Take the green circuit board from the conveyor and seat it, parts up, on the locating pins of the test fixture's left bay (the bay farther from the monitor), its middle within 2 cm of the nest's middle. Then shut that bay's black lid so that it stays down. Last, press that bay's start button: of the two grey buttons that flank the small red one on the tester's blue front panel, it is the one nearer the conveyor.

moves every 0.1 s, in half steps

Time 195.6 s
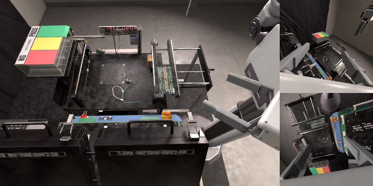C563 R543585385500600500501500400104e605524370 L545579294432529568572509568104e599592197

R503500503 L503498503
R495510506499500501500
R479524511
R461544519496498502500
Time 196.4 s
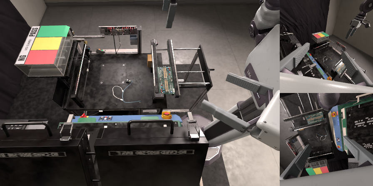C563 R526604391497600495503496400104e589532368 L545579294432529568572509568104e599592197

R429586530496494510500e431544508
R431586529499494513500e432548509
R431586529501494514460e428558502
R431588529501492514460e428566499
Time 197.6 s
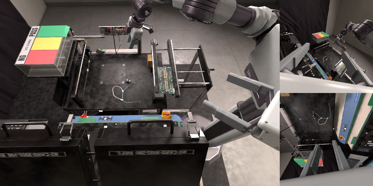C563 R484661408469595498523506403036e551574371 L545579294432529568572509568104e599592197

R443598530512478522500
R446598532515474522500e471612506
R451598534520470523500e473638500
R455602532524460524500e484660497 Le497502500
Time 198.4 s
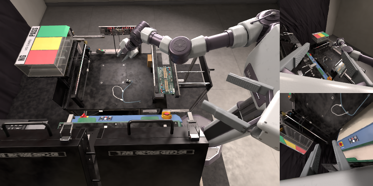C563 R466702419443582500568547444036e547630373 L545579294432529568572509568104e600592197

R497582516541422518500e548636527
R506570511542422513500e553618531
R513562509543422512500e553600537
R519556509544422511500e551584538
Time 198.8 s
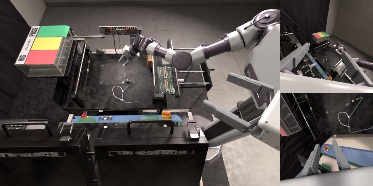C563 R467717421440579491579561503036e557655379 L545579294432529568572509568104e600592197

R522550509544424511500e550572546
R527546509544424511500e549562550
R530544508544422511500e547550556
R536540508544424511500e544542561
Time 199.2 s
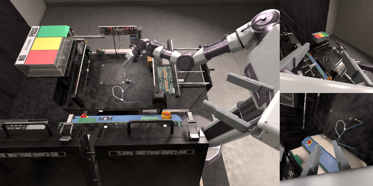C563 R472727423442580485558553561036e568669388 L545579294432529568572509568104e599592197

R539536508545424513500e543534569
R546534506543422515500e544524577
R550532505539420516500e540514584
R558528504536418517500e539504592
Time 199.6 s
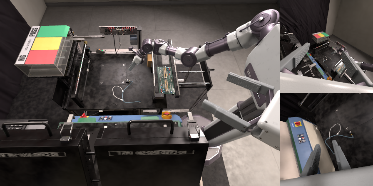C563 R481734423446581479510532594036e577675402 L545579294432529568572509568104e599592197

R568524502533418517500e539494600
R578520500528416517500e538480607
R591518498523414516500e534464612
R596516498518420513500e529454608
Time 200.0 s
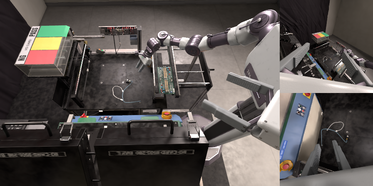C563 R497739423453582466452509587036e586673422 L545579294432529568572509568104e599592197

R596512498509430508500e523446594
R595510497506436505500e515444581
R593508498502442504500e512442573
R592508497499446504500e510442563
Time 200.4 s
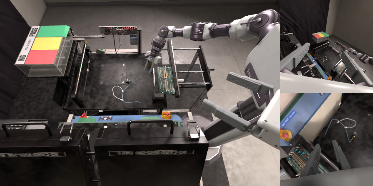C563 R516743423468582452420503559036e592663440 L545579294432529568572509568104e599592197

R591508498496450504500e506442556
R591510498496452504500e501442547
R593514498493454505500e498446538
R592516497492456503500e491450527
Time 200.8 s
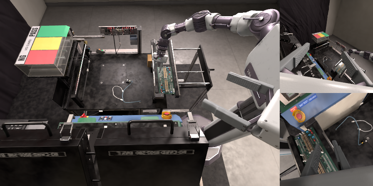C563 R534746422483579442404501529036e594652450 L545579294432529568572509568104e599592197

R595518497489456503500e485458516
R591518498489458503500e481470507
R576516499490466502500e484482499
R552510499494478500500e489490498
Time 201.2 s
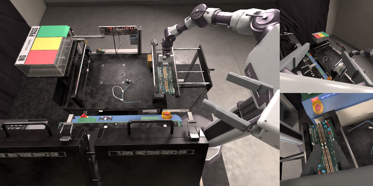C563 R550750422498575434400500504036e592645453 L545579294432529568572509568104e599592197

R531506498497488500500e494496497
R517502499e497502497
R508500500500498500500e496502496
Re496500496
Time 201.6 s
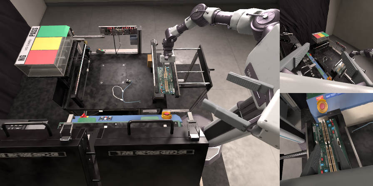C563 R553750422500574433400500500036e592644453 L545579294432529568572509568104e599592197

hold
R501500499
hold
R503506494
R502520486
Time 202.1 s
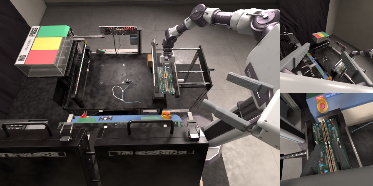C563 R553751421500574433400500500036e591645453 L545579294432529568572509568104e599592197

R503534479e486522479
R504544474e484528472
R502544480e486534468
R504544487e488538465
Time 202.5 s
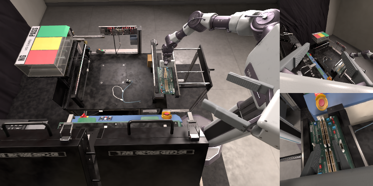C563 R553760417500574433400500500036e589651448 L545579294432529568572509568104e599592197

R503536494e490534469
R504528498e493528475
R501516499e495518482
R503508500e498510490
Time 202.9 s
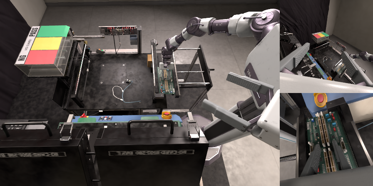C563 R553766416500574433400500500036e587656443 L545579294432529568572509568104e599592197

R501502499e497504494
hold
hold
hold
R503498500500500500464
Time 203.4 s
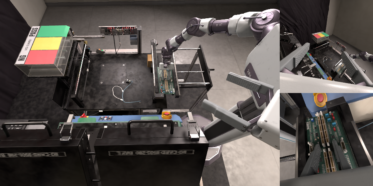C563 R553766416500574433400500500036e587656442 L545579294432529568572509568104e599592197

hold
hold
hold
hold
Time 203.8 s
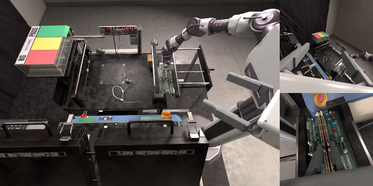C563 R553766416500574433400500500023e587656442 L545579294432529568572509568104e599592197

hold
hold
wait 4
R504496498
hold
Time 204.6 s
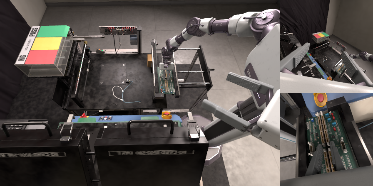C563 R553766416500574433400500500022e587656443 L545579294432529568572509568104e599592197

hold
hold
R501490499
R501480499
R501466501
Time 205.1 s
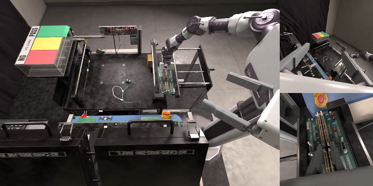C563 R553764416500574433400500500022e588654444 L545579294432529568572509568104e599592197

R501452501
R503442500
R503438500e503442535
R503444500e501450528
